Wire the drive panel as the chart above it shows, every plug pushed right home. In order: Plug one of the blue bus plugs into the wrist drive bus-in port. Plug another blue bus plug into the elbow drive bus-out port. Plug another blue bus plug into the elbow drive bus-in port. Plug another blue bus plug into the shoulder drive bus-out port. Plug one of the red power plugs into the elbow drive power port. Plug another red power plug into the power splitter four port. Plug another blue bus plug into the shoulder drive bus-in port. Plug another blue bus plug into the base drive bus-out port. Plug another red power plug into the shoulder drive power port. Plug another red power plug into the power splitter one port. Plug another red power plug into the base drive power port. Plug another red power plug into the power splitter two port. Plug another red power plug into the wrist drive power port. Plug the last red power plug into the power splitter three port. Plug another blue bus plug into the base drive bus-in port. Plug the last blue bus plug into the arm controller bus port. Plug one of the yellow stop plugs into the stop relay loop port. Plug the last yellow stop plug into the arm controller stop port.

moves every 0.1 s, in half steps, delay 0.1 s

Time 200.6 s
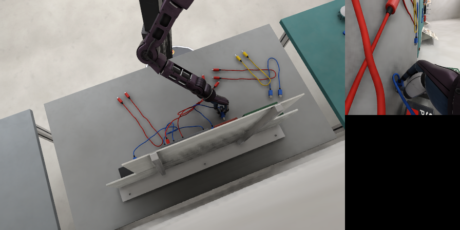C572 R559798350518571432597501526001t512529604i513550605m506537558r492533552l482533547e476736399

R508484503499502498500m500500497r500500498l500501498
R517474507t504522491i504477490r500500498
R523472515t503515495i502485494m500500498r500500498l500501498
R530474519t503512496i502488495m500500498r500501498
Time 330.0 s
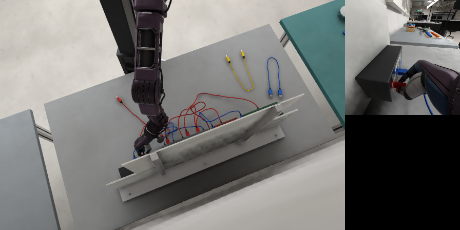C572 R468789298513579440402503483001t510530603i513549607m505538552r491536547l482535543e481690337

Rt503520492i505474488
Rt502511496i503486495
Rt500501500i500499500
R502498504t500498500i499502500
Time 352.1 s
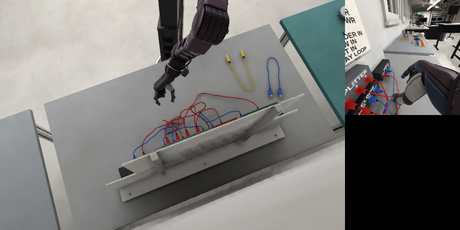C572 R491742351516575436402503480028t512511604i513567605m506537563r492534555l482533550e527650366

R476468564
R485480541
hold
R500498509
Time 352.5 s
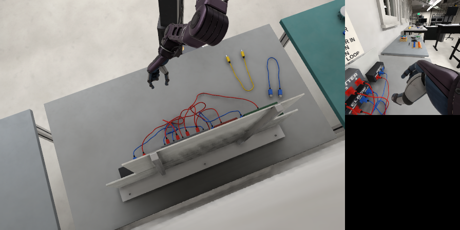C572 R487736362516575436402503479028t512511604i513567605m506537563r492534555l482533550e527652366

hold
hold
hold
B500494492
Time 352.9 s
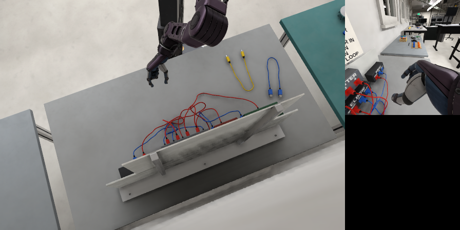C572 R487736363516575436402503479028t512511604i513567605m506537563r492534555l482533550e526652367

B501484477
B502472461
B502463447
B502456438
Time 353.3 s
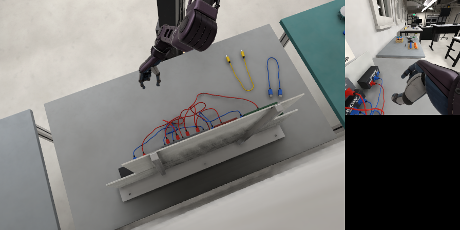C572 R473736358509575434401502489028t512511604i513567605m506537563r492534555l482533550e512652357

B502453434
B502454436
B501459442
B501468453
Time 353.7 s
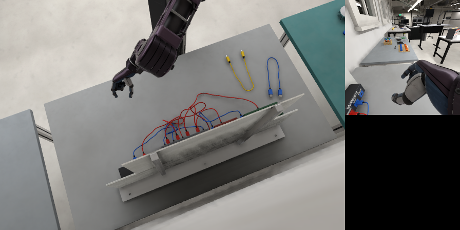C572 R446736350497575434400503508028t512511604i513567605m506537563r492534555l482533550e485652342

R504496507 B501478468
B501489485
hold
hold
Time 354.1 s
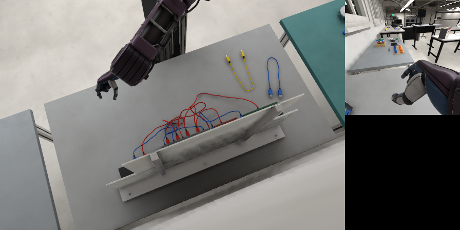C572 R437736349493575434401503514028t512511604i513567605m506537563r492534555l482533550e476652339

hold
hold
hold
hold
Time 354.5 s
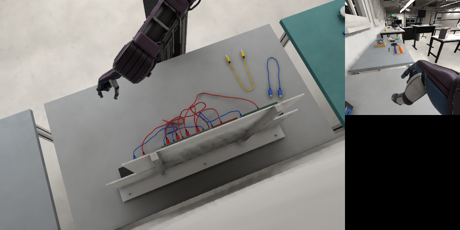C572 R437736349493575434401503514028t512511604i513567605m506537563r492534555l482533550e476652339

hold
hold
R504500503
R503512501e500512500
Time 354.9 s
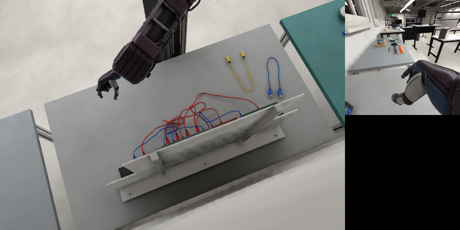C572 R437736349493575434401503514028t512511604i513567605m506537563r492534555l482533550e476652339

R502528499e500528500
R503544501e498542501
R503552501e496550502
R503554501e498554501
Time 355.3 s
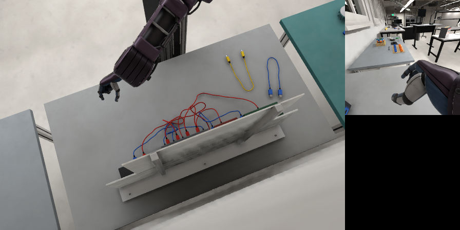C572 R437744349493575434401503514028t512511604i513567605m506537563r492534555l482533550e475660339

R503550501e500552500
R504544503e500546500
R504536503e500538500
R501532502e502532499
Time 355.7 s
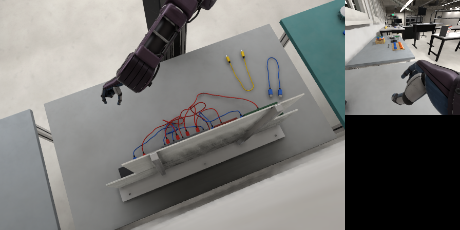C572 R437753349493575434401503514028t512511604i513567605m506537563r492534555l482533550e475669339

R501538502e500538500
R503538501e502540499
R503528501e505532497
R503512501e505514497
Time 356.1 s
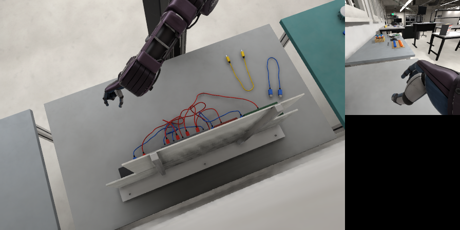C572 R437760349493575434401503514028t512511604i513567605m506537563r492534555l482533550e475675339

hold
hold
hold
hold
R503500501500502500500
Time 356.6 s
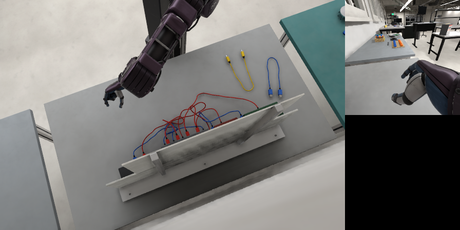C572 R437761349493575434401503514028t512511604i513567605m506537563r492534555l482533550e476677339

R505500502504516500500
R511498503506532499500
R519496506510544497500
R529496508512550496500
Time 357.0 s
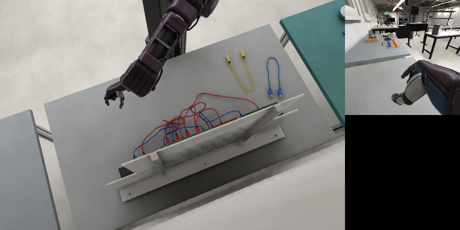C572 R438760350482578440405503532028t512511604i513567605m506537563r492534555l482533550e479672338

R539498510512550496500
R547500512511546495500
R552502514509544495500
R556502514508542494500
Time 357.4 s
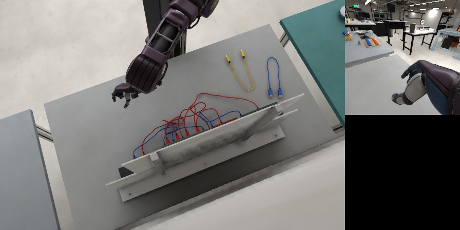C572 R446760352467582454420502561028t512511604i513567605m506537563r492534555l482533550e482664338

R563502513508542494500
R567502513507542492500
R575504516507542492500
R583506518507544492500
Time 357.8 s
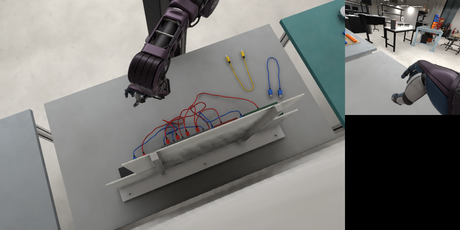C572 R459761355460586468441502581028t512511604i513567605m506537563r492534555l482533550e484661338

R598508520506548490500
R610508522505552488500
R619510522505554488500
R622510523505552488500
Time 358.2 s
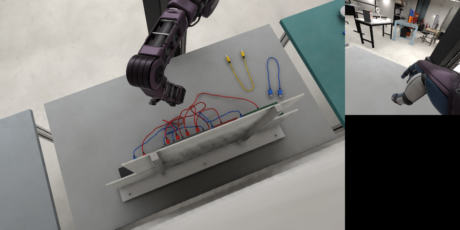C572 R479763360458590486472502596028t512511604i513567605m506537563r492534555l482533550e482664338

R625512524504552487500
R623512525503550487500
R625512524501548488500
R624512522499548489500
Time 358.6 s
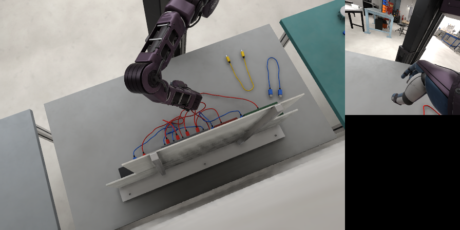C572 R501765364463593499502501600028t512511604i513567605m506537563r492534555l482533550e480671337

R624514522499548489500
R622516523499546489500
R624516522497546490500
R624516522495546489500
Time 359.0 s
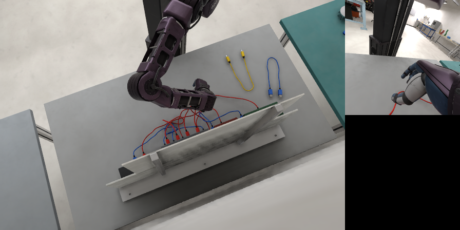C572 R528767368472595510536501593028t512511604i513567605m506537563r492534555l482533550e480690338

R625518521495546489500
R624518522495544489500
R624518522494544492500e543582510
R624520522494544492500
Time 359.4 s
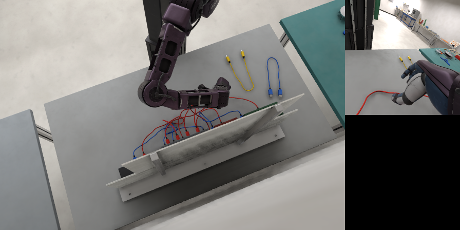C572 R553771372482597514563501578028t512511604i513567605m506537563r492534555l482533550e486708340

R624520520491546491500
R624522520491548491500
R624522520489548492500
R623524521489548492500
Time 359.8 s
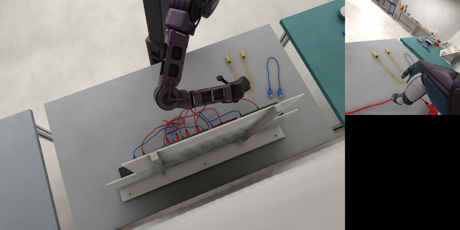C572 R577775375491599513584500555028t512511604i513567605m506537563r492534555l482533550e499723344

R623524521487550493500
R622528519488550495500
R616530517487552496500
R610532513485552497500
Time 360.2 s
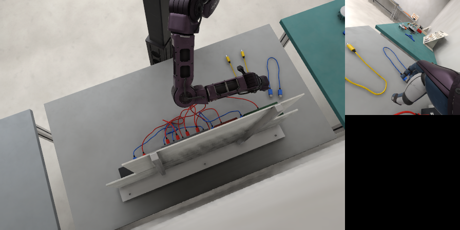C572 R601780377497600508597500525028t512511604i513567605m506537563r492534555l482533550e515736353

R598536513485552497500
R582538507486546498500
R558542504490530498500
R537544502
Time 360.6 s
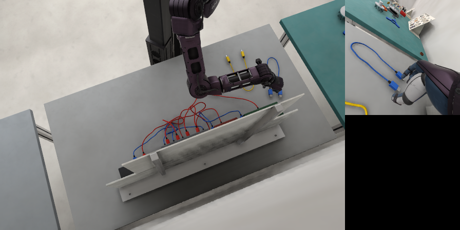C572 R618787378500600501600500496028t512511604i513567605m506537563r492534555l482533550e529744365

R516532501
hold
hold
hold
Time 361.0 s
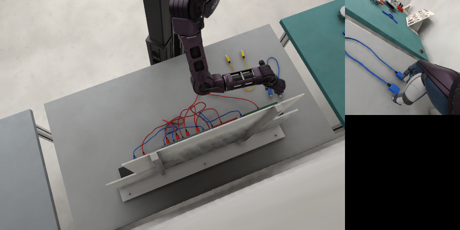C572 R620791377500600500600500494028t512511604i513567605m506537563r492534555l482533550e531745367

R502500504
hold
R501504502t500505500i500495500
R500512500500498500500
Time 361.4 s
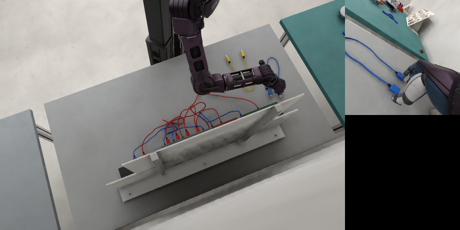C572 R620791378500600500600500494027t512512604i513566605m506537563r492534555l482533550e531745368

R500520500498496501500t500505500i500495500
R500524500498496501500t500504500i500495500
R498526501498496501500t500504500i500495500
R498524501i500495500
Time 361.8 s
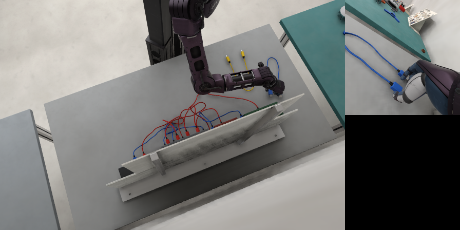C572 R620796377500600500600500497018t512518604i513560605m506537563r492534555l482533550e531745368

R498518501t500504500i500495500
R501512502t500504500i500495500
R501506502t500504500i500495500
Rt500504500i500495500
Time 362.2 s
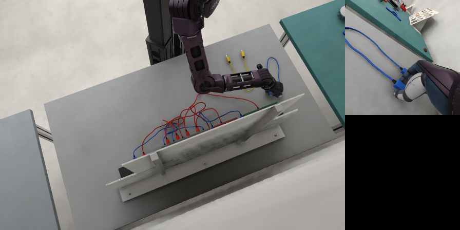C572 R620798377500600499600500497011t513522604i513554605m506537563r492534555l482533550e531745369

Rt500504500i501495500
Rt500504500i501494500
Rt500504500i501493500
Rt500499500i501495499
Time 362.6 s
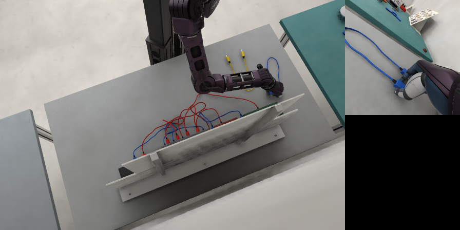C572 R621798377500600499600500497006t513525605i513552606m506537563r492534555l482533550e531745369

Rt501508498i502489496m500500499r500500499
Rt502517494i504481492m500500497r500500497l500500498
Rt503525490i504478489
Rm500500497l501500498
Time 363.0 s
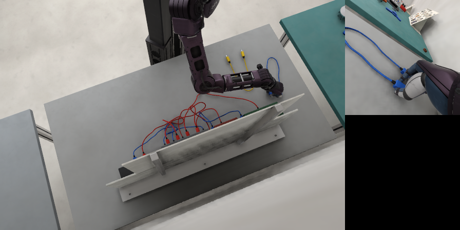C572 R620798377500600499600500497004t512525604i518548606m506537561r492534554l482533549e531745369

Rt504524490i499478489m500500497r500500498l501500498
Rt507524491i502479490r500500498
Rm500500497r500500498l500500498
hold
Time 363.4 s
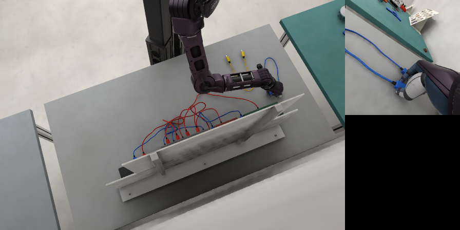C572 R620798377500600499600500497004t511526604i513548605m506537557r492534551l483533546e531746369

Rm500500497r500500498l500500498
hold
hold
R497490508496498500500m500501498r500501498l500501499
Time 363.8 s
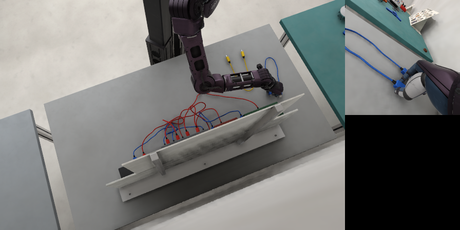C572 R620798377500600499600500497004t513526604i513548605m506537555r492534549l482533544e531745369

R495470516491492500500
R490460537479480499500
R483466558463466498500
R477478579453456492500t503524490r499501499l500501499
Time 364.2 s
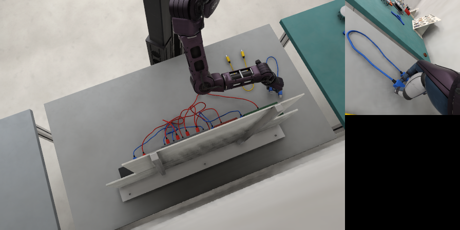C572 R619793381501599490600500506004t514526604i513549605m506538553r492535548l482534544e530745368

R476488584450452490500
R476498580452454486500
R477506570456458484500
R482516552468466485500
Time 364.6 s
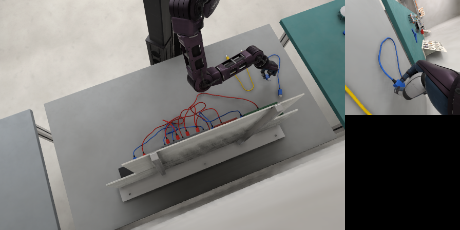C572 R615791396516590460593500537004t514526604i513549605m506538553r491536547l482535543e528748372

R487522536477476489500
R492518520487486493500
R498508510
hold
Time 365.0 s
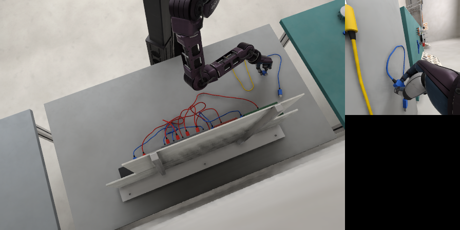C572 R613794402529582451586500550004t514526604i513549605m506538553r491536547l482535543e525750375

hold
hold
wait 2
R499502503
hold
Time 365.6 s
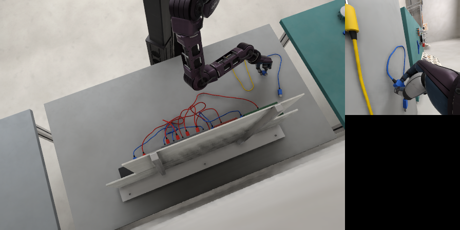C572 R613794402529582451586500551004t514526604i513549605m506538553r491536547l482535543e525750375

hold
R501500502
hold
Rt501523491i504479491r500501500
R503504501t501520492i503482492
R505508502498498501500t501517494i503484494
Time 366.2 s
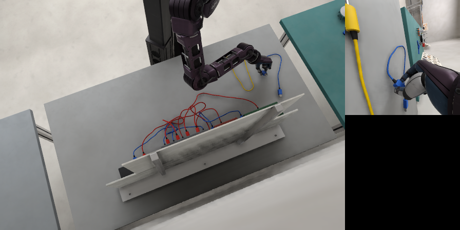C572 R613794402529582451586500551004t513527604i515549606m506538553r491536547l482535543e525750375

R505512502497498499500t501515495i501485494
R504514503495498498500t504514496
R499516503493500495500t506513496i499485494
R497514504490500494500i500486495
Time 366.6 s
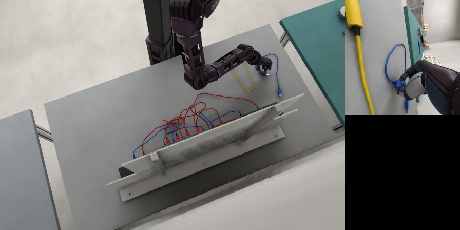C572 R614797402531580449586500551004t511526604i515549606m506538553r491536547l482535543e525751376

R497510504487500493500t506513496i500488495
R499508503487500493500
R502508504487500491500i502488496
R502506504487500491500t501513496
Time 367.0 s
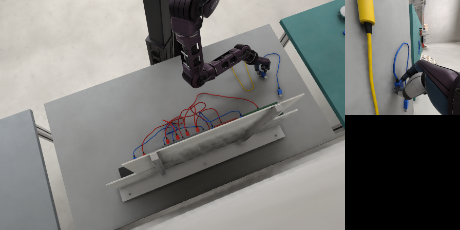C572 R613798402534574442586500551004t514526604i513549605m506538553r491536547l482535543e524752379

R499506503487500491500i502489496
R499506503487500493500t502512496i502488496
R499506503491500496500
R501506502
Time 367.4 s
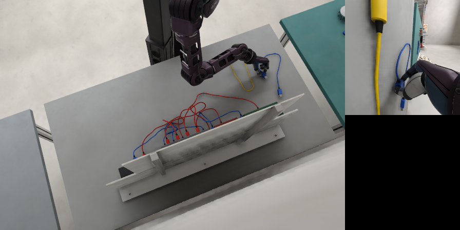C572 R613798402538568437586500551005t514526604i513550606m506538553r491536547l482535543e523753381

hold
hold
R496476493t503515495i503485494
R488448481501502502500t503523491i504477490
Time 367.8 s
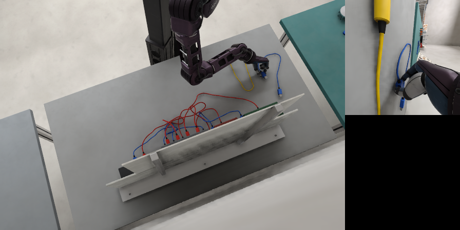C572 R613797402538567436586500551005t514526604i513550606m506538553r491536547l482535543e522753381

R469432453501504502500t502526489i505475487
R448438423504508503500i504474487e450468424
R434456401504510503500e436456414
R431472391505510502500
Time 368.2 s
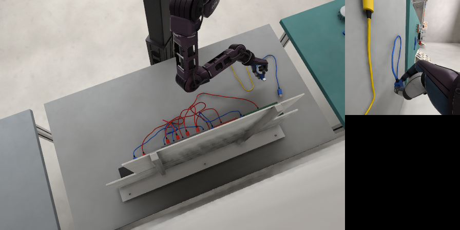C572 R604786388534569436588500548004t514527604i514549606m506538553r491536547l482535543e513747368

R433490386505508502500
R437500386504508503500
R449510387504510503500
R461520392504510503500
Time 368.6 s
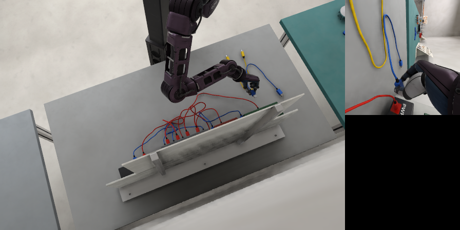C572 R591785366530571437590500543004t514527604i514549606m506538553r491536547l482535543e499736355

R481530413
R498532438
R504522469501502502500
R503508487
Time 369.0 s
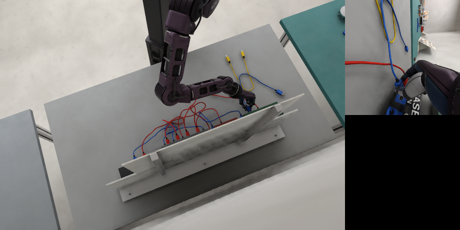C572 R588791352527573437592500540004t514527604i514549606m506538553r491536547l482535543e497732352

R502500499500500500500
R501498502
hold
R502498499504500500500
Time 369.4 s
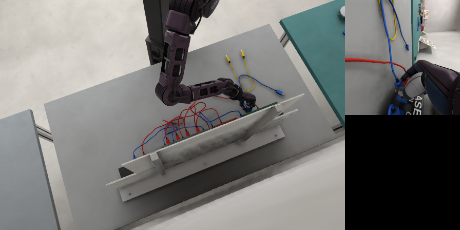C572 R588791352527573437592500540004t514527604i514549606m506538553r491536547l482535543e497732352

R504496494513498503500
R504494491516498505500
R504494491513498504500
R504496491508498503500
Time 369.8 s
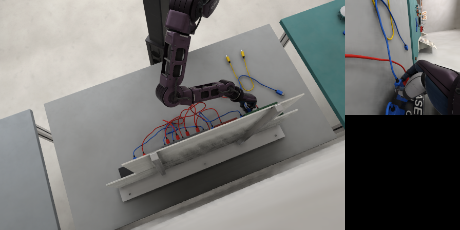C572 R589790350526578444591499541004t514527604i514549606m506538553r491536547l482535543e498729348

R504498494
R504500495
R503500496
R504498495
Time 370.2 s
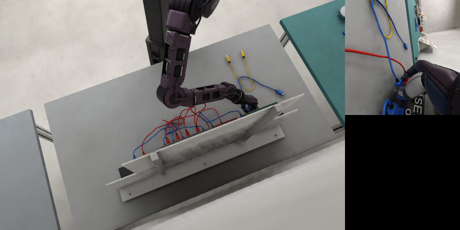C572 R589790349526579445591499541004t514527604i514549606m506538553r491536547l482535543e498728347

R504498494t501526488
R504500494
R504500494
R504498494
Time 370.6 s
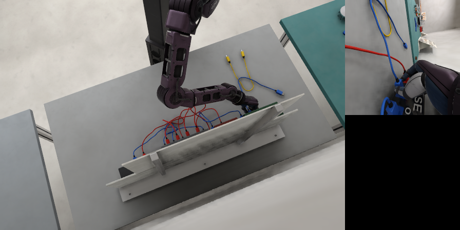C572 R590790348526580445591499542003t514527604i514550606m506538553r491536547l482535543e499727347

hold
Rt500525489
hold
hold
R503498496498496501500t501530486i506469483
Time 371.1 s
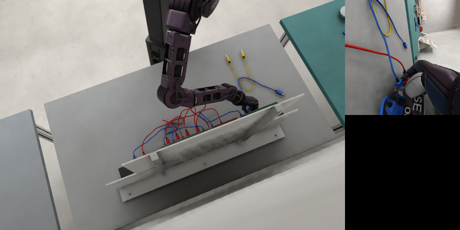C572 R590790348526580446591498542003t515527604i514550606m506538553r491536547l482535543e499727347

R502498495498492501500t501531485i506468482
R502498490498486505500t501531484i506468481
R503498485496484509500
R505496484493484513500
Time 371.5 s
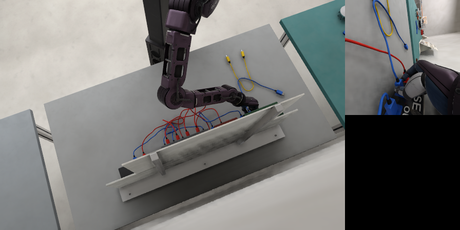C572 R590790347528580447587502549003t515528604i514549606m506538553r491536547l482535543e500724344

R508498480493484513500
R509500478494486514500
R509500473493486513500
R510500470492490511500t497530485
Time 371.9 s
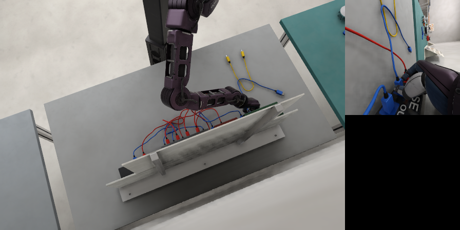C572 R590789345527580447581511557002t518529603i514550606m506538553r491536547l482535543e504719340

R510500470495494507500
R507500474
R506502477t498528486
R504502487501510493500
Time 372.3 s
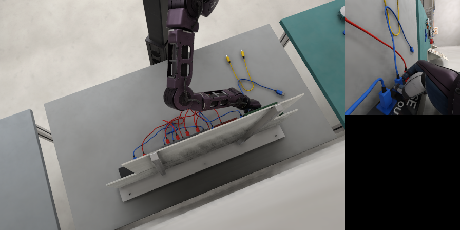C572 R591789344526581447579514560001t520531603i513552606m506538553r491536547l482535543e506717339

R503504496503518485500
R499504503504520482500
R498502505503518485500
R500502504503512492500
